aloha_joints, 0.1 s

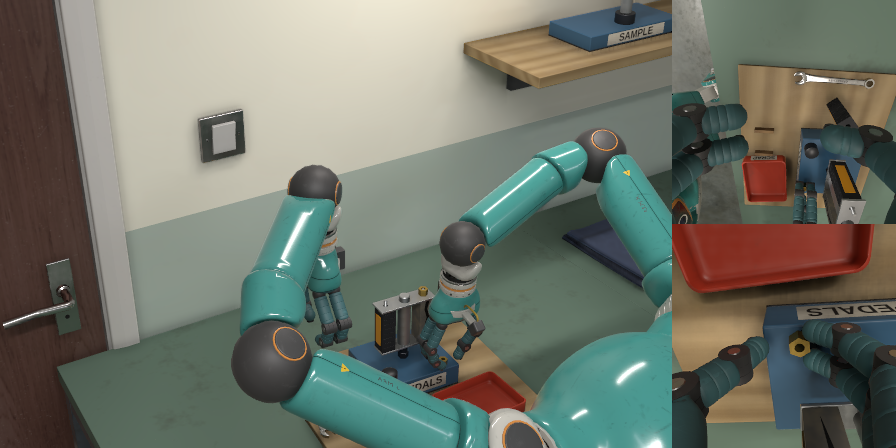R joints 142 53 -97 117 108 -74 14, 416 -43 938, 9 -3 -100, 25 97 0, 23, tips 0 -19 145, 12 21 146, -12 21 146. L joints 156 82 -97 104 -55 101 40, 431 231 1110, 0 0 -100, 97 -26 0, 45, tips 0 32 129, 12 -30 131, -12 -30 131. Torso joints 385. Base. Camera -500 986 1962, 67 -57 -49, -65 -76 -1
[2.720, 1.423, -1.701, 1.824, -0.957, 1.767, 0.697, 0.36, 0.000, 0.032, 0.129, 0.012, -0.030, 0.131, -0.012, -0.030, 0.131, 2.474, 0.916, -1.688, 2.045, 1.891, -1.292, 0.240, 0.18, 0.000, -0.019, 0.145, 0.012, 0.021, 0.146, -0.012, 0.021, 0.146, 0.385, 0.000, 0.000, 0.000]

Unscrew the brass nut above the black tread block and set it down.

[2.720, 1.423, -1.701, 1.824, -0.957, 1.767, 0.697, 0.36, 0.000, 0.032, 0.129, 0.012, -0.031, 0.131, -0.012, -0.031, 0.131, 2.481, 0.920, -1.682, 2.042, 1.901, -1.302, 0.236, 0.19, 0.000, -0.019, 0.145, 0.012, 0.025, 0.147, -0.012, 0.018, 0.146, 0.385, 0.000, 0.000, 0.000]
